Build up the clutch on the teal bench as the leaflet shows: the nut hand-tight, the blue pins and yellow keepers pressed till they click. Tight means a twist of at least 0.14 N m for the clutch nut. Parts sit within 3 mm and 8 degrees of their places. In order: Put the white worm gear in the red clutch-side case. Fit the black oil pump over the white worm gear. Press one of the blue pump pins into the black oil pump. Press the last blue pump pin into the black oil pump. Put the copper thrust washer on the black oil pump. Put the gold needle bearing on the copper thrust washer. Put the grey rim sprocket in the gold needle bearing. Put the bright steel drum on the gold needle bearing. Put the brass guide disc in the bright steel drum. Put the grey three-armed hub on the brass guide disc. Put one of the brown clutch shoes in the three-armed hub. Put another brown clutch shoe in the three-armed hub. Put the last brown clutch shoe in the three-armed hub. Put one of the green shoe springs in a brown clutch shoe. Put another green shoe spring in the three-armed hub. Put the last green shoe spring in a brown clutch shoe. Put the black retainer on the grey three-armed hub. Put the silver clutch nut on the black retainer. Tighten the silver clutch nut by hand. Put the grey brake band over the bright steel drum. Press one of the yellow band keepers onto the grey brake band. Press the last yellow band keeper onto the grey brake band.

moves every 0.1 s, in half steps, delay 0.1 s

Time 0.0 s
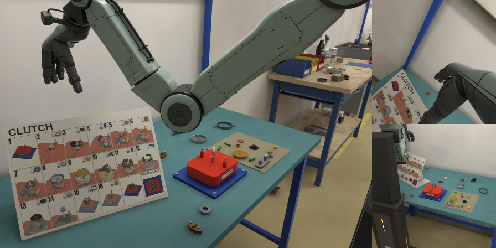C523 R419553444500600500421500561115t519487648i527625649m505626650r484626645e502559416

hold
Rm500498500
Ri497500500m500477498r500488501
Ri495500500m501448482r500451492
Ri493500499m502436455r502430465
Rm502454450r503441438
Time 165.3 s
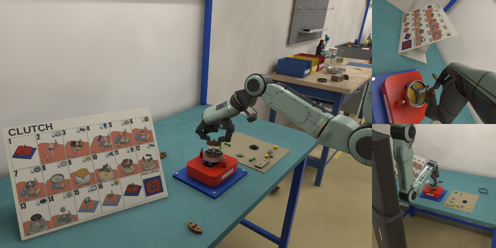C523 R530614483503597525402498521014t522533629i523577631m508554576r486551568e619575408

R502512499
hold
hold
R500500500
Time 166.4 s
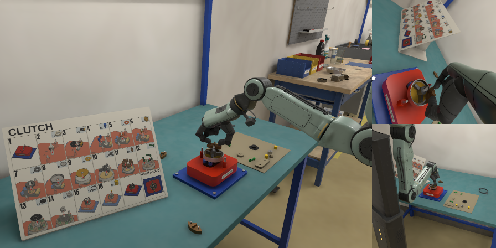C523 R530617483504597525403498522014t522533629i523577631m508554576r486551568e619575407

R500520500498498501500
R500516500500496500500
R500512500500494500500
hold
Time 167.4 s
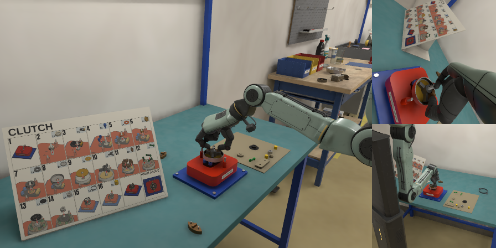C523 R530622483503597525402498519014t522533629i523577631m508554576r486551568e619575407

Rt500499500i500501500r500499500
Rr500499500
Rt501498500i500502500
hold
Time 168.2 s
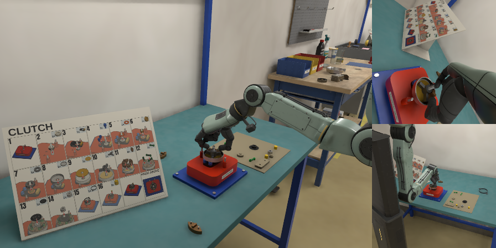C523 R530622483503597525402498519017t522531629i523581631m508552582r487549572e619575407

Ri500500499m500500505r500499505
Rr500500503
Rm500500502r500500502
R500494500
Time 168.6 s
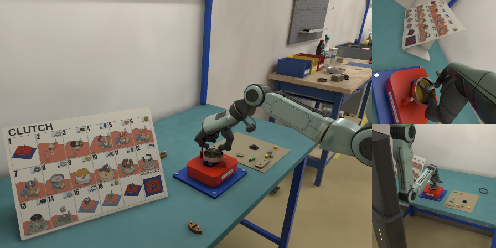C523 R530622483503597525402498519017t522531628i523581630m508552588r487548579e619575407

R499484498m500500501
R498470494500502500500t500497500i500503500
R494452481500504500500t500496500i500504500
R490452464500508500500
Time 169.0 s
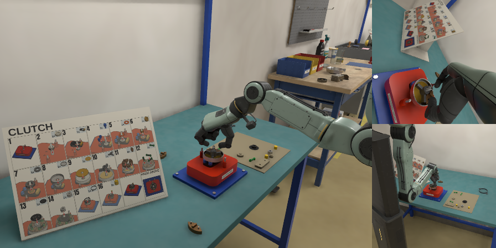C523 R529617482503597525402498520019t522530628i523583630m508552589r487548579e620575407

R486478446497512500500
R483506431496516501500
R479522420496518501500
R477530417497518503500
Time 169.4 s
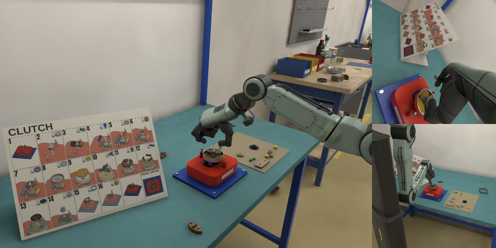C523 R526613469505597523405498531023t522527628i523585630m508552589r487548579e626574406

R478532416497518503500
R478530416497518503500
R478530419496518501500
R478530419494518502500
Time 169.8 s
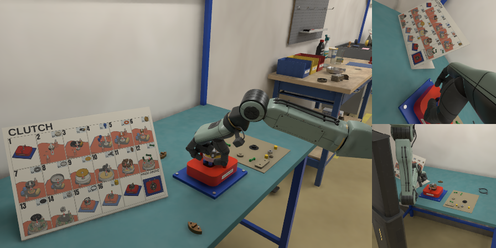C523 R521620450507598521410497544023t522527628i523585630m508552589r487548579e629574409

R477530417495518504500
R477532415495520504500
R476532410494520502500
R476532407496520501500
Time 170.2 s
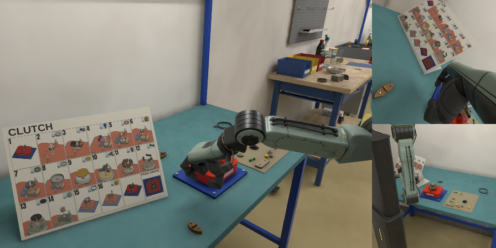C523 R517626433507598518417496556023t522527628i523585630m508552589r487548579e626574413

R477534415496518501500
R481540429496516501500
R485538449496512501500
R494530471496506501500
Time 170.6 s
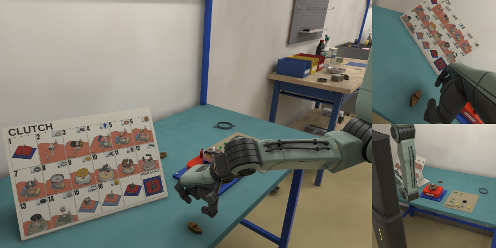C523 R512634414508599515426496567023t522527628i523585630m508552589r487548579e616575413

R498518489
R500508497498500501500
hold
hold
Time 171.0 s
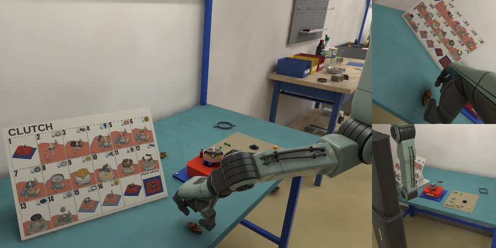C523 R511639410508599513428496569023t522527628i523585630m508552589r487548579e613575412

hold
hold
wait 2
R500508497
R500518497
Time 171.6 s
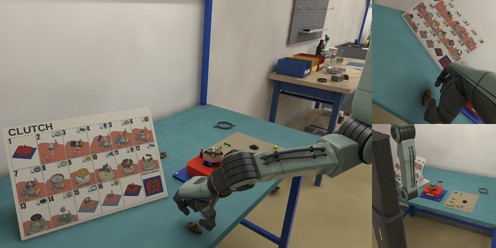C523 R512640410508599513428497569023t522527628i523585630m508552589r487548579e613575412

R499518498499498498500
R500514500
R500508500500500500500
hold
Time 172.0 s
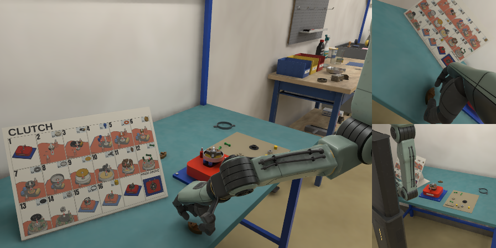C523 R512643410508599513427497569023t522527628i523585630m508552589r487548579e613575412

hold
Rt500502500i500499500
Rt500505500i500495500
hold
Ri500495500
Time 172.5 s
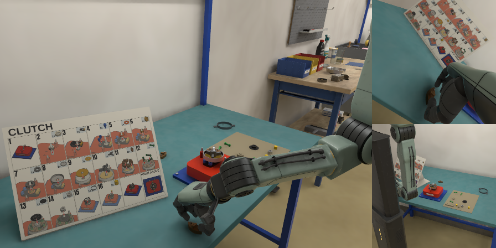C523 R511643410508599513427497569017t522531628i523581630m508552589r487548579e613575412

Rt500502500i501495500
Ri501495500
Rt500502500i501495500
Rt500500499i500499499
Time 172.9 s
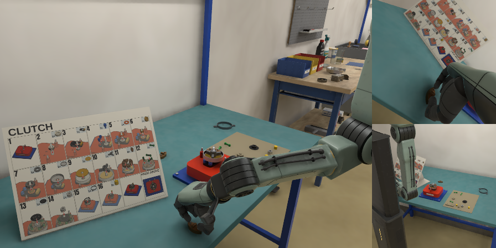C523 R511643410508599513427497569014t522532629i524577631m508552589r487548579e613575412

Rt500504498i500496498m500500497r500500498
Rt501508497i501493496m500500496r500500496
Rt501508497i502491496
Rt501509497i502489496m500500496r500500496
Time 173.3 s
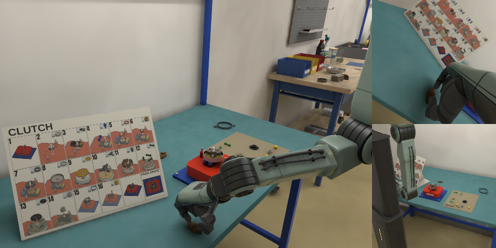C523 R512643410508599513427497569013t522533629i523578631m508552586r487548576e613575412

Rm500500496r500500497
Rm500500496r500500497
Rm500500496r500501497
R500500500
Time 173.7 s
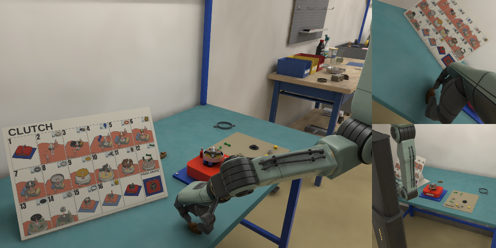C523 R511643410508599513427497569013t523533629i523578631m508552582r487548573e613575412

R500494500m500500496r500501497
R500486500
R500476500m500501497r500501497
R501468504
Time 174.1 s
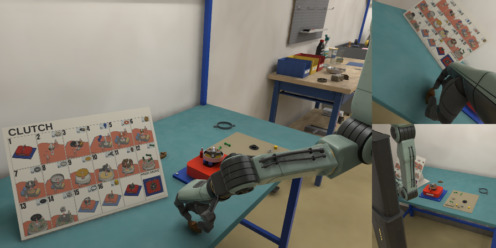C523 R512640410508599513427497569013t523533630i523577631m508553577r487550569e613575412

R505454522500504500500
R509442545500510500500m500501499r500501499
R513444570500516500500
R519452589502520499500
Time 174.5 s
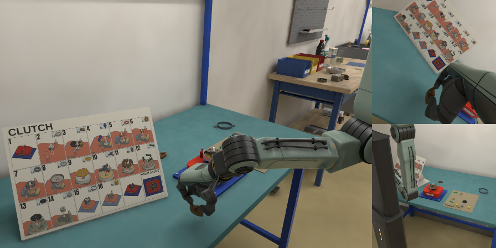C523 R513630417508599512431497572014t523533630i523577631m508554576r486551567e615575413

R519456599502520499500
R521458601502520499500
R519458599503522500500
R519458599503522500500
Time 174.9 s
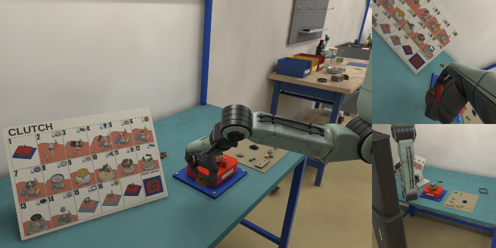C523 R518619441511599510445498583014t523533630i523577631m508554575r486551567e617575413

R521458601503522500500
R521460601503522500500
R518462598503520500500
R517468593503520497500
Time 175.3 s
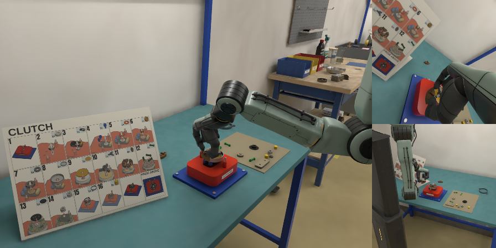C523 R522610463512599508459498591014t523533630i523577631m508554575r486551567e613575413

R514490575503516497500
R509514553503510500500
R503526529503506500500
R501528507
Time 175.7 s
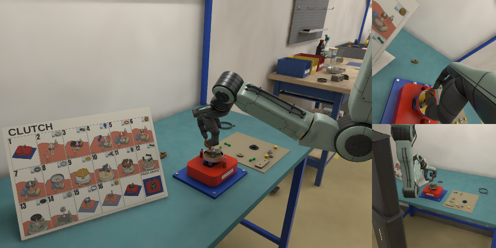C523 R524611476513599507467498594014t523533630i523577631m508554575r486551567e609575414

R500522500
R500514500
hold
hold
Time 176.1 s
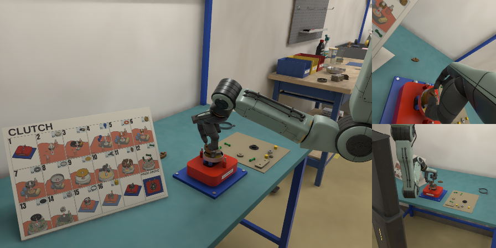C523 R524615476513599508467497594014t523533630i523577631m508554575r486551567e610575414

hold
R499500498
hold
R500500500
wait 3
R500502497498498501500
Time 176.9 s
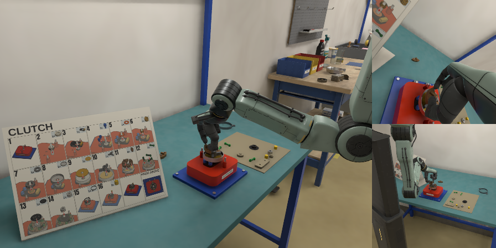C523 R524615476513599508467497594014t523533630i523577631m508554575r486551567e610575414

R500512497
R502520499500498500500
R500522500500498500500
R500518500500496500500
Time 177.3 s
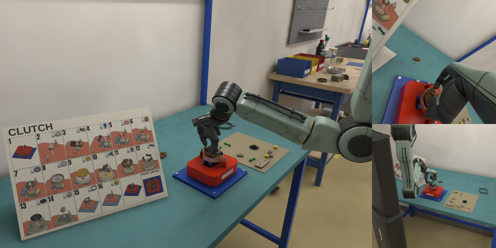C523 R524618475513599507466497594014t523533630i523577631m508554575r486551567e611575414

R502514499500496500500
R502510499500496500500
R500506500
R500502500
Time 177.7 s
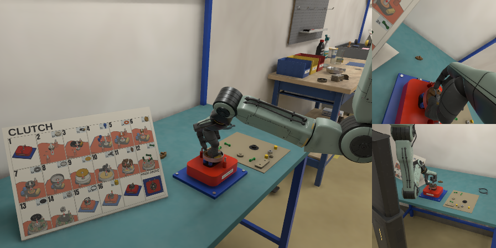C523 R524621475513599508463498593014t523533630i523577631m508554575r486551567e612575413

hold
hold
Rt499507497i501492497
Rt500503499i501497499
Rt500499500i500501500
